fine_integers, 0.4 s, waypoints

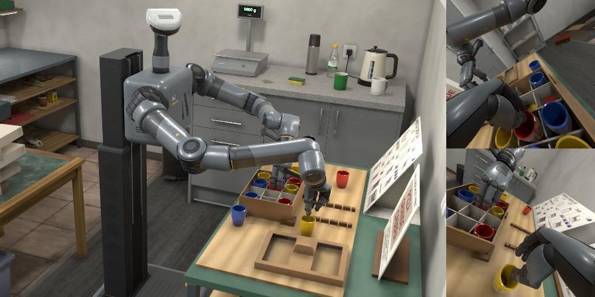R 681 -242 101, -5 5 -100, 27 96 3, 24, tips 16 26 123, 25 67 124, 6 67 124, -13 40 67. L 530 -77 87, -4 -11 -99, -18 98 -10, 0, tips 17 -41 123, 24 -54 124, 6 -53 124, -14 -43 57. Base. Camera 824 -1721 878, -27 89 -37, 95 31 5
68140,-24180,10104,-4201,-30572,-621,2410,1642,2635,12316,2537,6731,12440,560,6661,12404,-1311,4032,6669,53014,-7712,8748,2777,-30749,1607,0,1656,-4147,12285,2409,-5377,12428,560,-5333,12399,-1354,-4271,5652,0,0,0

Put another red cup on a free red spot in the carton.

68121,-24169,10121,-4202,-30574,-617,2419,1649,2616,12315,2505,6727,12441,560,6669,12401,-1330,4026,6606,52968,-7762,7661,2774,-30764,1605,41,2064,-6693,11043,2312,-3916,11751,560,-4251,11854,-1346,-4280,5654,1,-1,0
